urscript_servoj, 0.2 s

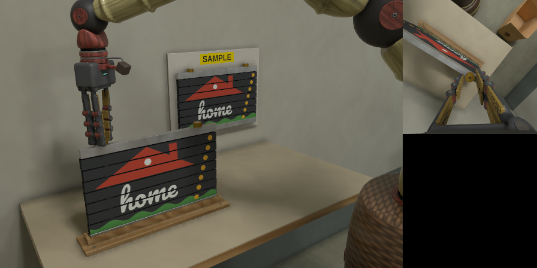R joints -23 39 14 54 0 73 6, 729 301 291, 0 0 -100, -29 96 0, 32. Torso joints 209. Base. Camera 20 820 538, 59 -76 -29, -80 -61 -2
servoj([-0.4056, 0.6849, 0.2418, 0.9408, 0.0006, 1.2666, 0.1131])
rq_move(193)
set_torso([0.209])
set_base([0.000, 0.000, 0.0000])

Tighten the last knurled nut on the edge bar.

servoj([-0.4046, 0.6762, 0.2457, 0.9484, 0.0022, 1.2568, -0.4030])
